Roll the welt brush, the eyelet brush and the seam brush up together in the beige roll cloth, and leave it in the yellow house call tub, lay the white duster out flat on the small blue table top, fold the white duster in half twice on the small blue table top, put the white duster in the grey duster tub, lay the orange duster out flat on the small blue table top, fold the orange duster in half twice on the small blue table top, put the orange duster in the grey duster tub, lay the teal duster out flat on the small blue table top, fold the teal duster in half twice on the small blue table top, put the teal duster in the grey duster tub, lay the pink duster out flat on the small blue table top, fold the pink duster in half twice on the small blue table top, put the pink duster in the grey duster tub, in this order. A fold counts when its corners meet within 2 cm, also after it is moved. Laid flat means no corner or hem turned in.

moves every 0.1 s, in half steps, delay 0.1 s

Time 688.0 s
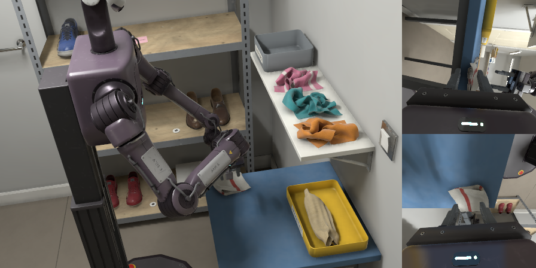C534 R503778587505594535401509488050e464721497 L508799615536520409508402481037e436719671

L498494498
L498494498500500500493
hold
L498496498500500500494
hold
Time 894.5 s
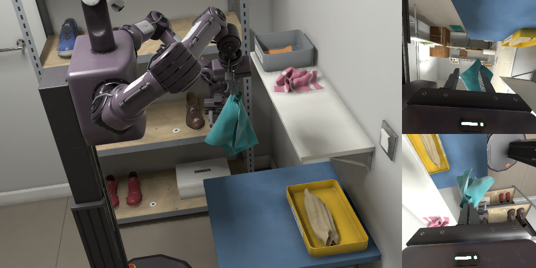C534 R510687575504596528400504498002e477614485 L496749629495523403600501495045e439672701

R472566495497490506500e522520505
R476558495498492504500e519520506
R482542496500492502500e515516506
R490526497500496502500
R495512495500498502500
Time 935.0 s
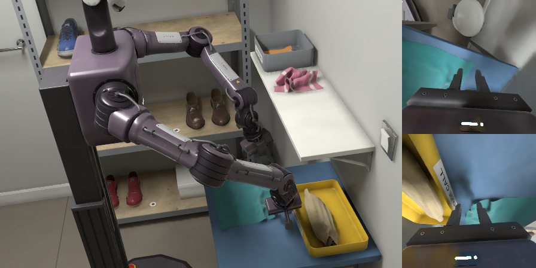C534 R546790548506588547401513489036e490680484 L538783609530595498587474541030e481675662

R494498503489492493500
R492498503483486490500
R489498505477482487500
R489496507475482487500
R489498507473480487497
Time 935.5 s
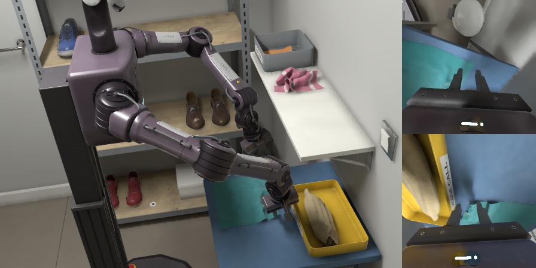C534 R544790548510594533406519473036e493677486 L538783608530595498587474541030e481675662

R491498507473480487500e522482537
R491498507473480489500e523482543
R491496507473482491500
R491498507471482493500
R493500507471482493500e517504556
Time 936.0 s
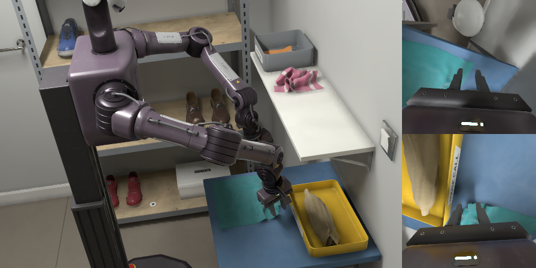C534 R542790550515598510415518451033e498672496 L538783609530595498587474541030e481676662

R495500507471482493500e512514554
R495502507470482494500
R495504507470482494500
R495504507470482494500
R495502507472484495500
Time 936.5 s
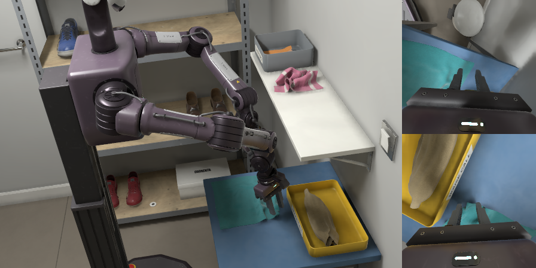C534 R542791552521597486426507433033e501674512 L538783609530595498587474541030e481675662

R497504506478488495500
R498506504486494496500e496520534
R496510500
R496514498498498500500e495520507
R498516498e495522507
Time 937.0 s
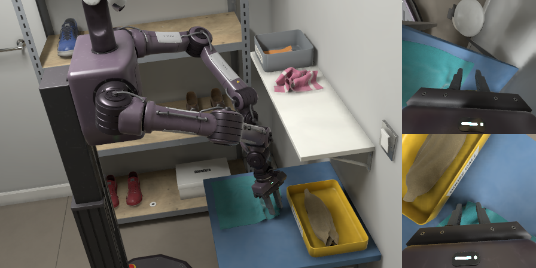C534 R541794553525594476431500428033e500678519 L538783609530595498587474541030e481675662

R498516500
R500512500
R496508500
R496504500500500500497
hold
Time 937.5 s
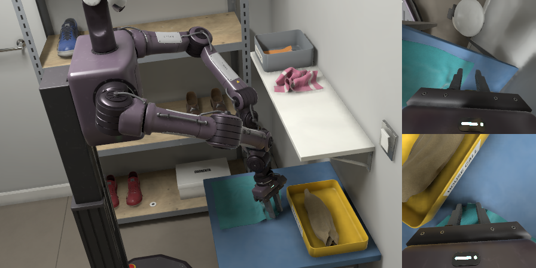C534 R541797553525594476431500428033e499681520 L538783609530595498587474541030e481675662

hold
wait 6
R498498498
hold
R498498498
hold
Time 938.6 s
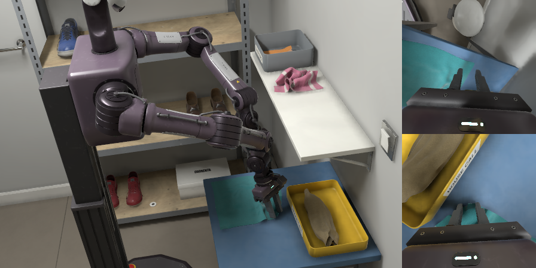C534 R541797553525594476431500428030e499681520 L538783609530595498587474541030e481675662

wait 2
R498500500
R500506498500502500500
R500508498
R498508498
R498508498500502500504
R498506498500508500500
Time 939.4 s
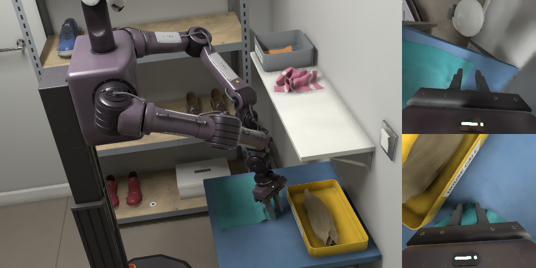C534 R542797553525594476430500428029e499682521 L538782609530595498587473541030e481676662

R498506498500512500508 L500500500
R500506496500514500500
R498506496500516500514
R498506498502516500500
R498506498500516500506
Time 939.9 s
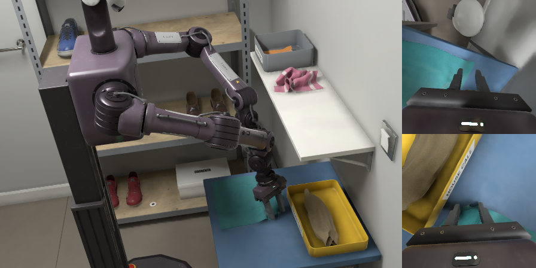C534 R542797553522594474422501437043e499683522 L538783609530595498587474541030e481676662

R498504498500516502500
R498504498500514502507
R498504498500512500500
R498506498500510500505
R498504496500508500500
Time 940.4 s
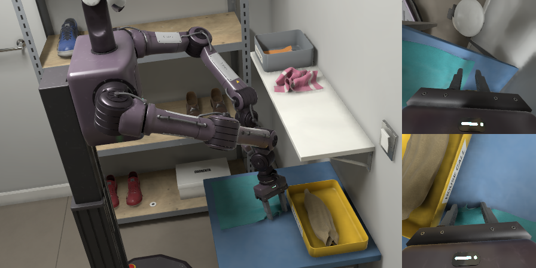C534 R542797553518594471415501448059e498685525 L538783609530595498587474541030e481676662

R498504498500506500500
hold
hold
hold
R496500498
R496496496
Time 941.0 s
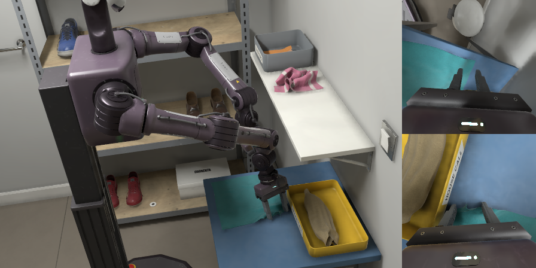C534 R542797553518594471413501450059e498685525 L538783609530595498587474541030e481676662

R496490496500502502500
R496484498500500502493
R494484499500496502500
R494488501500492502489
R494490503500482504500
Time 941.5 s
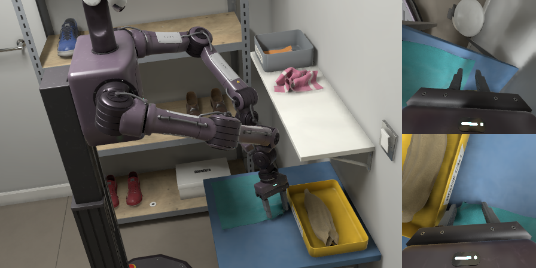C534 R542795553517594471414499449049e499683524 L538783609530595498587474541030e481675662

R494490503500474504495
R495490505500470504500
R495492507500466504496
R493492505502466504500
R493494505502466504496
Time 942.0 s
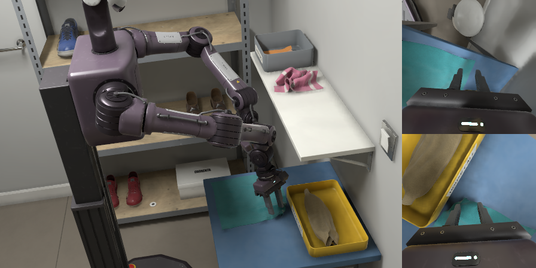C534 R541793555520595475431496428040e500679520 L538783609530595498587474541030e481675662

R495494507500466504500
R495494507500466504495
R493496507502466504500
R495496505502466504497
R497498506500466504500
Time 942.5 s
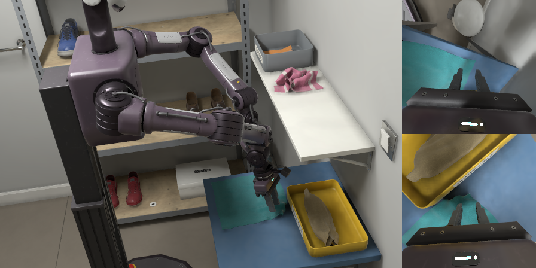C534 R540792557523596483458494409028e501675516 L538783609530595498587474541030e481675662

R497500506500466502500e499500490
R497500506500466502500
R497500506500466502495e498502486
R499498506500466502500
R496502504500466502500e499502490
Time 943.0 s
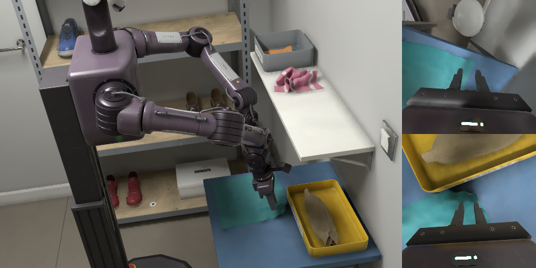C534 R540792558525596491490493401023e501674513 L538783609530595498587474541030e481675662

R497500506500464502500e497510488
R498500504500466502495
R497500506500466502500e499504494
R498502504498466502497
R497502506500468502500e498506496
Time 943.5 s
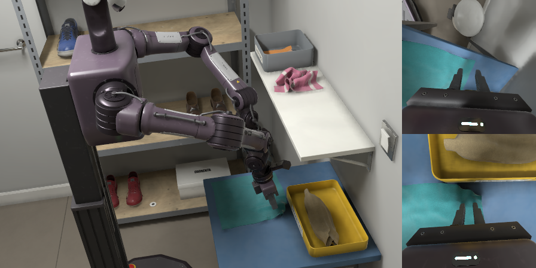C534 R540793560525597498524492403015e500674509 L538783609530595498587474541030e481675662

R498500504500472500497e497510492
R496500502500480500500
R496500502500486500500
hold
hold
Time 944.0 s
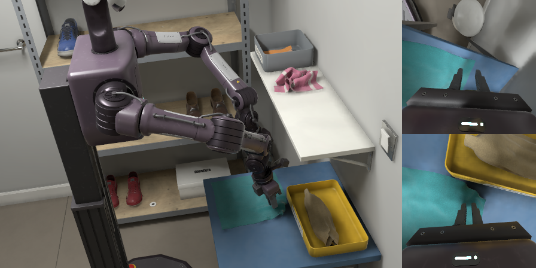C534 R540793561524597503544492410012e500675507 L538783609530595498587474541030e481675662

R498498500500500500500
hold
R496498498500502500503 L496498500500500500497
R494494497502508500500 L492498499
R486492496506516499497 L484498498500502498500
R478490495510524497500 L478500495500506498500
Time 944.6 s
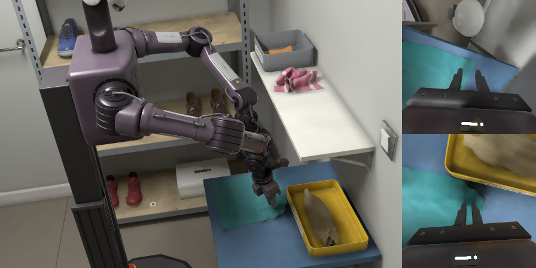C534 R539792560524597503538494408015e500675505 L537783608530595498587473541027e481675662

R475488493512528497493 L474500495498508498495
R475486493514530498500 L472498495498508496500
R475488493514532500500 L472500495500508496500
R475488493514532500500 L472500495500508498500
R473488491514532498494 L472500495498506498496
